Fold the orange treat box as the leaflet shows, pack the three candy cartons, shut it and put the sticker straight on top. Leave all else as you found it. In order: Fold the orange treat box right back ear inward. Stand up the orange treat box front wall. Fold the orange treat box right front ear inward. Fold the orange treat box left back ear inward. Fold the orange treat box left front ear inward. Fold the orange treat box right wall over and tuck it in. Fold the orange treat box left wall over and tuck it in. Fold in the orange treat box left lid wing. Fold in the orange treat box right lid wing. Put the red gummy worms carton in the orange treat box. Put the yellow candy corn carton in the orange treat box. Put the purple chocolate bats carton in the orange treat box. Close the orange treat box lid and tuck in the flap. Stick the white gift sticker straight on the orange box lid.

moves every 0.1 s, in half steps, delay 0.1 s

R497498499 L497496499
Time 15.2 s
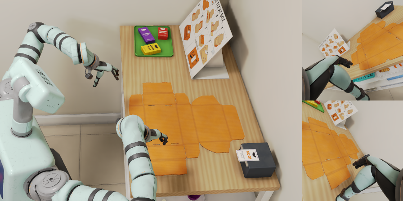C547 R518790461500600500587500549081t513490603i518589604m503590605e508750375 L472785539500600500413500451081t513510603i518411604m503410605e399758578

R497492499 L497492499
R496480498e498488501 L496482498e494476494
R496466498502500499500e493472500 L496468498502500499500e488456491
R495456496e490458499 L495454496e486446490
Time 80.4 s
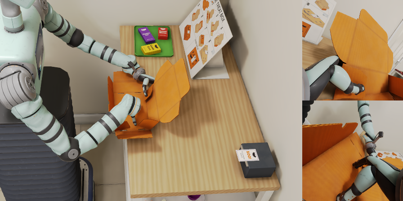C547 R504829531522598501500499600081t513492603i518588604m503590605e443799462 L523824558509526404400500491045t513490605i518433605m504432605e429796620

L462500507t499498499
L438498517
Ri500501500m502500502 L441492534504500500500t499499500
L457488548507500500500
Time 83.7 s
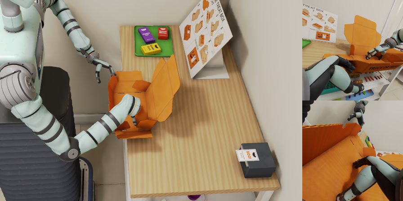C547 R504829531522598501500499600081t513491603i519591603m503589605e443799462 L471822577509550414400500490043t513489605i518434605m504432605e400767659

Ri499499500 L552484456478500499500
Rt502503500i499498501 L532488442475500497500i500498500
L511494439475500497500i500497500
L495498442477500498500
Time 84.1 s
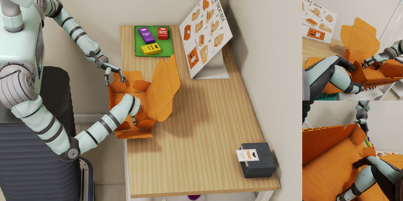C547 R504829531522598501500499600081t513491603i518589604m504589605e443799462 L479820567509536407400500491043t513489605i518434605m504432605e401778652

L484502448482498497500
L478506457490498499500
L475510464i500501500
L478512472m500501500
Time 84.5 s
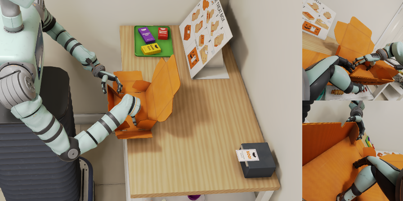C547 R504829531522598501500499600081t513492602i517590604m503590605e443799462 L474821556510526404401500490044t513489605i518432605m504432605e393792640

L481510481
L490504492
Ri501498501 L507502500
L536502513
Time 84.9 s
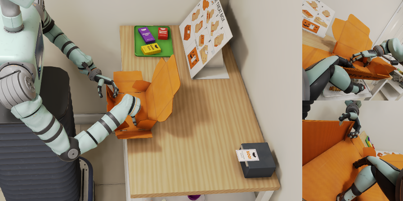C547 R504829531522598501500499600081t513492602i518590604m503590605e443799462 L472822553510526404401500490044t513489605i518433605m504432605e392793639

L556500526m499501500
L552494543504500500500e535484518
L535490553510500501500e533464541
L516488552514500503500
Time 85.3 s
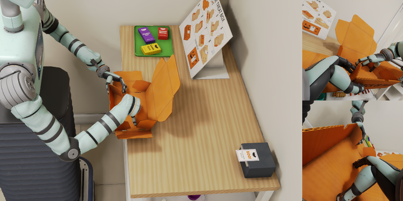C547 R504829531522598501500499600081t513492602i518590604m504590605e443799462 L482822560509528404400500490045t513490605i518433605m503433605e397793639

L502486546518500503500m501500500
Ri500498501 L495482553524500501500t500497499
Rm503498502 L500474557523500502500t500501499i500495500m501495500
L516464533503500501500t500509500i500490500m500489500
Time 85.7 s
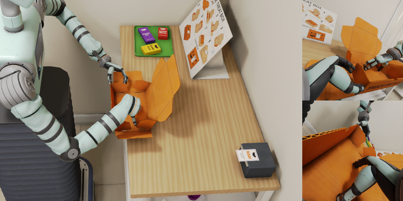C547 R504829531522598501500499600081t513492602i518589604m504590605e443799462 L482818573509544411400500490044t513489604i518432605m504432605e407770656

L534458505481500500500t500515500i500485500m500484500
Rm503498501 L543462490474500500500t500517500i500486500m500482500
L547468485471500499500t500514499m500487500
Rm503498501 L551478476471498499500i500493499
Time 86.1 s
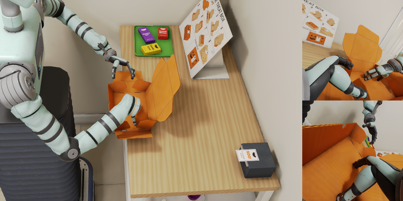C547 R504829531522598501500499600081t513492602i518589604m504590605e443799462 L490810572509528404400499491081t513507604i518415605m504413606e404782649

L552486470474498500500
L553488467474500500500
L546490472476498499500
L525494484486498500500
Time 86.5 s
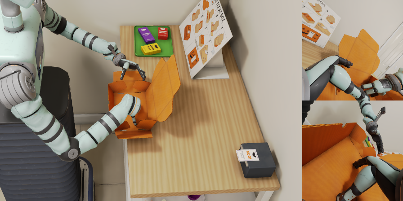C547 R504829531522598501500499600081t513492602i518589604m504590605e443799462 L500807566509510401400497491081t513510603i518413605m504411605e407792639

hold
hold
L500500500
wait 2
L501500502
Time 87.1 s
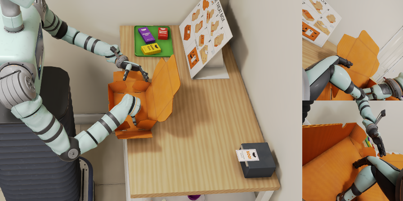C547 R504829531522598501500499600081t513492602i518589604m504590605e443799462 L502806565509506401401497490081t513510603i518413605m504411605e409795634

hold
L502500499
Rm502498501
hold
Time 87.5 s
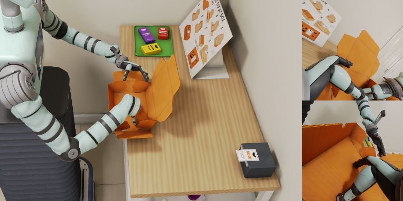C547 R504829531522598501500499600081t513492602i518589604m504590605e443799462 L502807565509506401401497490081t513510603i518413605m504411605e408795634

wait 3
Lt500503499i500494498m500498499
Lt500510495i500486493m500492496
Lt498516490i500481488m500486491
Lt500517487i500482487m500485490
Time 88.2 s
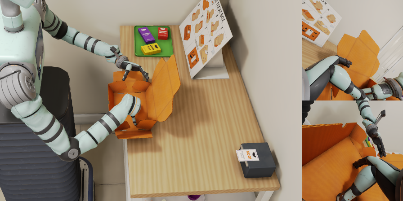C547 R504829531522598500500500600081t513492602i518589604m503590605e443799462 L502807565509506401401497490081t513516601i518406602m504406603e409795634

Lm500486490
Li500494494m500491493
hold
Li500499499
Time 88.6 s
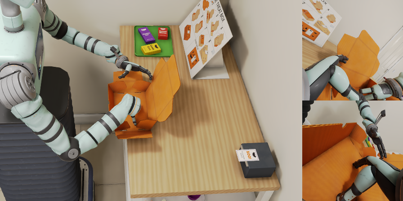C547 R504829531522598500500500600081t513492602i518589604m503590605e443799462 L502807565509506401401497490081t513530589i518391590m504390592e409795634

Ri500499500m502498502 Lt500501499
hold
hold
hold
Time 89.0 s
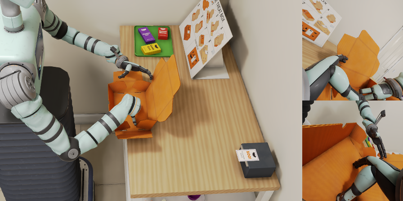C547 R504829531522598501500499600081t513492602i518589604m503590605e443799462 L502807565509506401401497490081t513531589i518390590m504390591e409795634

hold
hold
Rt503502501
hold
hold
Rm503498501
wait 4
Ri500499500
Ri500498500m503499501
Ri500497500 L500500500t500498503i500503503m500503503
Ri500495501 L500510496500500504500t500496505i500505504m500505504
Ri500492503 L499520491501500509500t500496504i500505504m500505504
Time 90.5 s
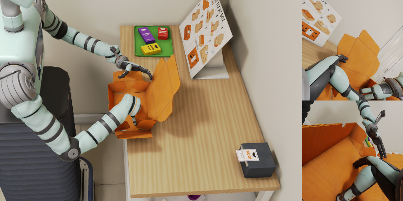C547 R504829531522598501500499600081t513492603i518588603m504589605e443799462 L502808565509507401401496490081t513529591i518392592m504392593e409795634

Rt503503500i500490503 L500518493500500512500t500496503i500504503m500504503
Ri500489503 L500512496498500513500
L494508499499500510500i500501500m500501500
Rm502500501 L485504498i500503502m499502501
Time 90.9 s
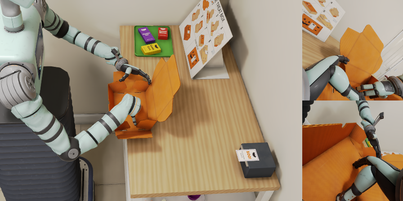C547 R504829531521598501500499600081t514492602i518588604m504589605e443799462 L502811564509507401401489490081t513526594i518396595m505395596e410794635

Ri500488502 L478502495499500503500t500494503i500507503m497505502
Ri500487502 L476502496t500490505i500509505m497507503e486496511
Ri500487503 L478502495t500492504m496506502
Ri500487503 L482504494499500506500i500502501m496503501
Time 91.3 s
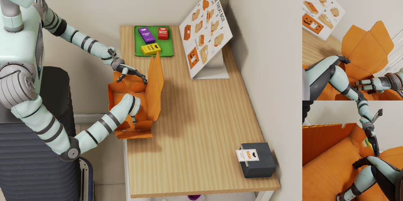C547 R503829531521598501500499600081t514492602i517586605m503588606e443799462 L497811563509507401401488490081t513518598i518404599m507399597e406793637

Rm503502501 L487504494t500507496i500492496m497496499
R499512494496500500500i501488502m503502500 L491504496
R486472490496500493500 L493502497500502504500m496496499
R470426486497502480500 L499502498m495499500
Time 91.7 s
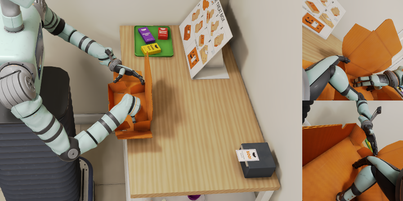C547 R502826530523597500500500600077t516494603i517578607m506590606e442799460 L495811563509507401401487490081t513524595i518398596m509395596e405793638

R450400484502502466500t498497501i500505500m499500499e460512466 L504500500498500501500t500501500m493500500
R427408482506502456500t497496501i500511498m498500499e431524468 L509500499m492500500
R404444489509502450500i500512497e390536474 Lm492500500
R388482501509502450500t498498500i500507498e351538480 L502502499499500503500m492501501
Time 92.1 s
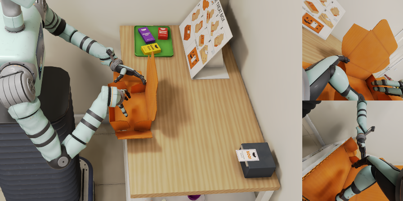C547 R491809528548587503501496600081t514491604i518583606m505590605e434802455 L496811563509507401401488490081t513525595i518397596m508394595e406793637

R381506510509502450500m499500500e326522481 Lm491501501
R388524513509502454500 Lm491502501
R434560511506500468500 Lm490502501
R487584506502500485500
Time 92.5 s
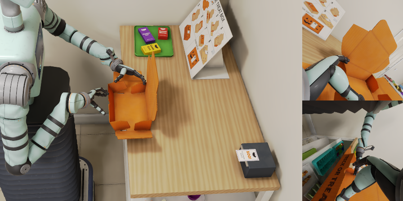C547 R468814531577564507500489599081t513489603i518589604m503590605e394806448 L496811563509507401401488490081t513525595i518397595m506395596e406793637

R525554503 Lm489502500
R544508503
R542490502500500500500 L502504499
R529490501 Lm489500499
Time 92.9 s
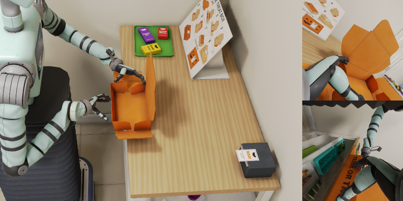C547 R474820532578562507500489599081t512490603i518589604m504590605e398806448 L496811563509507401401489490081t513525595i518397595m505397597e406793637

R514494500 L499508498500502500500
R504496500 L499510498500502496500m489500499
R497498499 L499512498499500494500
R492500498m499501500 L499514498500500493500
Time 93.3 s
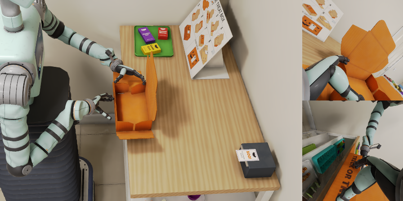C547 R475820532579562507500489599081t512489603i518589604m504589605e400806448 L496811563510507401401495490081t513525595i518397595m504396596e403797633

L497516499501500490500
R497498499 L497516499500500488500m489500500
L501514497499500491500
R499498494 L502512496
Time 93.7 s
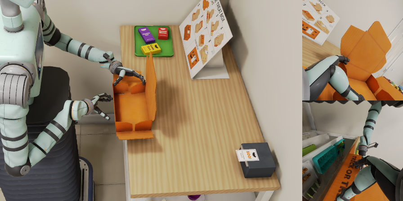C547 R474820531578562507500489599081t512490603i518589604m503590605e399806448 L496813562510507401401507490081t515525595i518397595m503395596e400801625

R480500463 L501510497499500503500
R463500429501500502500 Lt496500500
R473492404 Lt495500500m491502500
R492484389502500503500t500507501i500497501m500497500 Lt494500499m491503500
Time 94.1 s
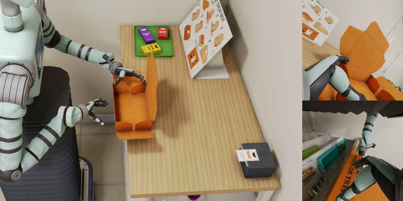C547 R468819518578562508500488599081t512490603i518589604m503590605e392799434 L495813562511507401401508490081t516525595i518397595m503394596e400802625

R505482386500502504500t500513501i500492501m500491500
R511482389t500515501i500488501m500488500 Lt493500500
R520486391499502503500t500513500i500488500m500488500 Lt495501499i500501500m495502500
R530490392t500505500i500490500m500488500 Lt497498502i500503502m499502501
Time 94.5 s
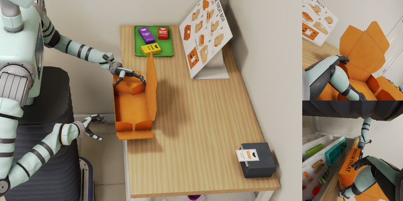C547 R470816493576564507501488599061t513504605i518577606m503578605e393778410 L495813562511507401401507490081t515525595i518397595m503395596e400802625

R540496393501502502500t500505500i500496500m500495500 Lt498495503i500505503m500503502
R543498395500502504500i500496500m500495500 Lt497494503
R544498397t500506500i500499500m500501500 Li500502501m498503502
R551500405501502502500t500510500i500496500m500498500 Lt496499501i500499500m497502501
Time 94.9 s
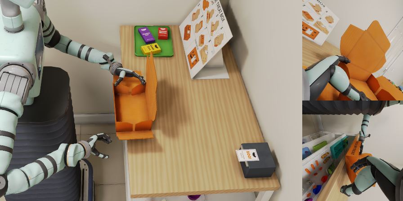C547 R479816469575566507502487599050t513509605i518571606m503572605e402753398 L496814562511507401401506490081t517520597i518401598m507396596e400802625

R573502436t500501500i500500499m500499500 Lt496501500i500498499
R595502471t500497500i500499500m500498500 Lt496503498i500498498m496501500
R607502502498500501500 Li500498498
R603502518 Lt495503498
